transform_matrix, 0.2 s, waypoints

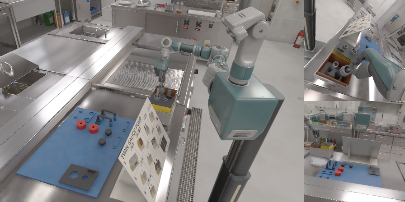R 229 -533 215, -1 5 -100, 39 92 4, 1, tips 15 38 124, 24 52 125, 6 56 126, -10 43 56, -22 41 51. Base. Camera 471 681 892, -13 -82 -57, -99 10 8
matrix: -0.921 0.389 -0.012 0.229 0.388 0.921 0.045 -0.533 0.029 0.037 -0.999 0.215; gripper: 0.001; thumb: 0.015 0.038 0.124; index: 0.024 0.052 0.125; middle: 0.006 0.056 0.126; ring: -0.010 0.043 0.056; little: -0.022 0.041 0.051
base: 0.000 0.000 0.000

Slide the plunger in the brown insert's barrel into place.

matrix: -0.941 0.337 -0.024 0.229 0.336 0.941 0.040 -0.532 0.036 0.030 -0.999 0.211; gripper: 0.000; thumb: 0.014 0.049 0.120; index: 0.023 0.048 0.123; middle: 0.006 0.049 0.122; little: -0.022 0.041 0.052
